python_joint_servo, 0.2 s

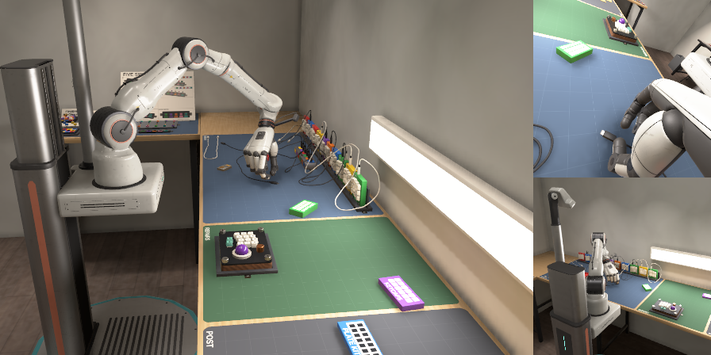R joints -33 48 80 -53 101 137, 582 198 22, 16 -9 -98, -55 -84 -1, 8, tips 25 45 155, 25 88 157, 9 62 105, -14 57 94, -30 55 85. Torso joints 498. Base. Camera 362 -1499 659, 11 93 -35, 99 -12 1
arm.servo_j([-0.569, 0.829, 1.402, -0.928, 1.759, 2.386])
arm.gripper.move(0.008)
arm.move_thumb(0.025, 0.045, 0.155)
arm.move_index(0.025, 0.088, 0.157)
arm.move_middle(0.009, 0.062, 0.105)
arm.move_ring(-0.014, 0.057, 0.094)
arm.move_little(-0.030, 0.055, 0.085)
torso.move(0.498)
base.move(0.000, 0.000, 0.000)

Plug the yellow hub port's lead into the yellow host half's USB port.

arm.servo_j([-0.561, 0.855, 1.399, -0.915, 1.712, 2.416])
arm.move_little(-0.030, 0.056, 0.084)
